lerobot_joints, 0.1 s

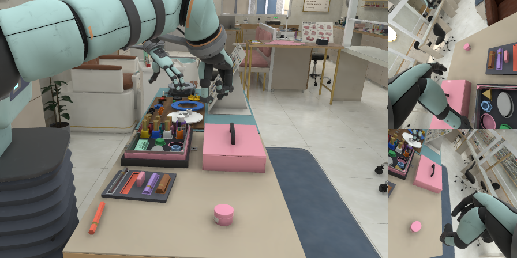R joints 69 88 -45 104 125 -75 16, 500 -298 292, 0 0 -100, 76 65 0, 11, tips 14 23 90, 15 56 92, 5 37 62. L joints 76 64 -56 119 101 -72 34, 457 97 225, 6 3 -100, -52 86 0, 81, tips 13 28 91, 18 -106 92, 3 -108 92. Torso joints 261. Base. Camera 331 -881 466, 20 91 -35, 98 -21 2
{"right_j1.pos": 68.5, "right_j2.pos": 87.7, "right_j3.pos": -45.4, "right_j4.pos": 104.3, "right_j5.pos": 124.8, "right_j6.pos": -75.3, "right_j7.pos": 15.6, "right_grip.pos": 13, "right_thumb_x.pos": 14.4, "right_thumb_y.pos": 23.1, "right_thumb_z.pos": 90.4, "right_index_x.pos": 14.6, "right_index_y.pos": 56.0, "right_index_z.pos": 91.7, "right_middle_x.pos": 5.4, "right_middle_y.pos": 36.7, "right_middle_z.pos": 62.1, "left_j1.pos": 75.9, "left_j2.pos": 63.5, "left_j3.pos": -56.2, "left_j4.pos": 119.0, "left_j5.pos": 100.8, "left_j6.pos": -72.5, "left_j7.pos": 33.6, "left_grip.pos": 100, "left_thumb_x.pos": 12.5, "left_thumb_y.pos": 28.4, "left_thumb_z.pos": 91.4, "left_index_x.pos": 17.7, "left_index_y.pos": -106.4, "left_index_z.pos": 92.3, "left_middle_x.pos": 3.3, "left_middle_y.pos": -107.7, "left_middle_z.pos": 92.5, "t1.pos": 260.9, "forward.pos": 0.0, "left.pos": 0.0, "turn_left.pos": 0.0}

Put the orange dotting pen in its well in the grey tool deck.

{"right_j1.pos": 68.6, "right_j2.pos": 87.7, "right_j3.pos": -45.4, "right_j4.pos": 104.3, "right_j5.pos": 124.8, "right_j6.pos": -75.3, "right_j7.pos": 15.6, "right_grip.pos": 13, "right_thumb_x.pos": 14.9, "right_thumb_y.pos": 22.5, "right_thumb_z.pos": 90.5, "right_index_x.pos": 14.6, "right_index_y.pos": 56.0, "right_index_z.pos": 91.7, "right_middle_x.pos": 5.4, "right_middle_y.pos": 36.7, "right_middle_z.pos": 61.8, "left_j1.pos": 78.1, "left_j2.pos": 58.3, "left_j3.pos": -58.1, "left_j4.pos": 122.2, "left_j5.pos": 97.5, "left_j6.pos": -73.6, "left_j7.pos": 37.4, "left_grip.pos": 100, "left_thumb_x.pos": 12.5, "left_thumb_y.pos": 29.3, "left_thumb_z.pos": 90.8, "left_index_x.pos": 17.7, "left_index_y.pos": -107.7, "left_index_z.pos": 91.3, "left_middle_x.pos": 3.3, "left_middle_y.pos": -108.6, "left_middle_z.pos": 92.5, "t1.pos": 260.9, "forward.pos": 0.1, "left.pos": 0.0, "turn_left.pos": 0.0}
